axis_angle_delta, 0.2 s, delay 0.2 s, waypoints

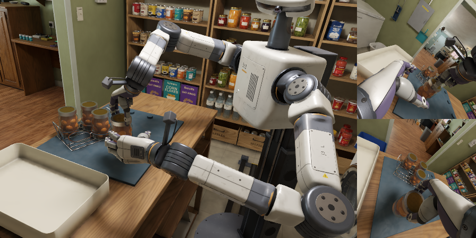R 590 -19 206, 0 0 -100, 44 -90 -1, 65, tips 15 6 124, 24 87 126, 6 86 125, -10 43 56, -22 42 51. L 571 138 229, -1 -97 -25, -100 1 0, 96, tips 15 9 124, 21 -102 125, 4 -102 126, -13 -103 122, -27 -99 105. Base. Camera 612 801 623, -24 -86 -45, -97 23 8

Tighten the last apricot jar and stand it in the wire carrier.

right position: 7.8 -6.0 4.0; rotation: 0.00 0.00 1.00 26.4; gripper: 5.0; thumb: 0.1 3.1 -0.4; index: -0.2 -1.4 -0.1; middle: 0.0 -1.6 -0.3; ring: 0.0 0.0 0.0; little: 0.1 0.0 0.0
left position: 9.8 -10.6 0.0; rotation: 0.03 -0.14 0.99 0.7; thumb: 0.0 0.0 0.0; index: 0.0 -0.1 0.0; middle: 0.0 0.0 -0.1; ring: 0.0 0.1 0.0; little: -0.1 -0.3 -0.2
base: 0.0 0.0 0.0
